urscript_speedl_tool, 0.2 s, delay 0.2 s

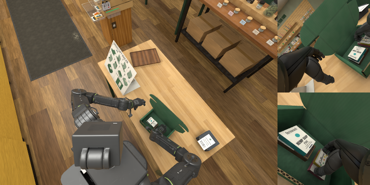R 188 1180 243, 0 100 0, 74 0 68, 58, tips 13 4 104, 18 75 105, 3 74 105, -10 74 102, -23 76 91. L 23 1036 387, 12 99 7, -88 14 -45, 64, tips 13 -1 104, 18 -77 105, 3 -77 105, -10 -78 102, -23 -78 90. Base. Camera 1219, 1 90 44, 100 -1 0

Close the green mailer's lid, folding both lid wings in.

speedl(in_tool([-0.006, -0.002, -0.173, 0.00, 0.00, 0.00]), a=5) # right
rq_move(72) # right
set_thumb([0.000, 0.000, 0.000]) # right
set_index([0.000, 0.000, 0.000]) # right
set_middle([0.000, 0.000, 0.000]) # right
set_ring([0.000, 0.000, 0.000]) # right
set_little([0.000, 0.000, 0.000]) # right
speedl(in_tool([0.000, 0.000, 0.000, 0.00, 0.00, 0.00]), a=5) # left
rq_move(52) # left
set_thumb([0.000, 0.000, 0.000]) # left
set_index([0.000, 0.000, 0.000]) # left
set_middle([0.000, 0.000, 0.000]) # left
set_ring([0.000, 0.000, 0.000]) # left
set_little([0.000, 0.000, 0.000]) # left
set_base([0.000, 0.000, 0.00])
